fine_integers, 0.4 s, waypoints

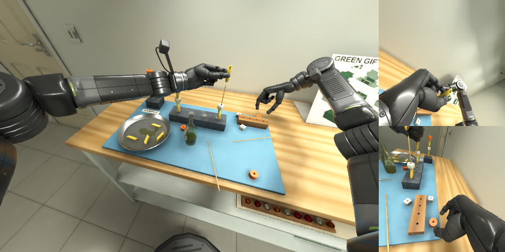R 583 -425 64, -25 28 -93, 74 67 0, 20, tips 15 23 125, 16 71 126, 7 44 74, -10 41 66, -22 39 60. L 560 -193 243, -39 -92 4, -92 39 3, 1, tips 15 -35 124, 16 -58 126, 7 -44 72, -10 -40 64, -22 -39 59. Base. Head -8 35. Camera 163 -15 408, 71 -11 -70, -14 -99 2
58314,-42484,6379,-11262,-25456,-2202,1962,1504,2276,12457,1560,7109,12583,665,4365,7377,-1025,4063,6592,-2174,3936,5979,56010,-19344,24271,9040,-13174,9012,90,1490,-3498,12412,1575,-5808,12559,666,-4367,7221,-962,-4017,6415,-2158,-3902,5867,0,0,0,-1382,6106

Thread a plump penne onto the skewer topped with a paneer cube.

58328,-42445,6373,-11258,-25456,-2191,1964,1517,2264,12459,1558,7102,12580,663,4371,7393,-1032,4071,6536,-2098,3912,5906,56214,-19349,22722,9090,-13105,8944,0,1523,-3687,12361,1592,-5543,12461,662,-4360,7202,-963,-4021,6395,-2140,-3903,5866,0,-4,-3,-1379,6107
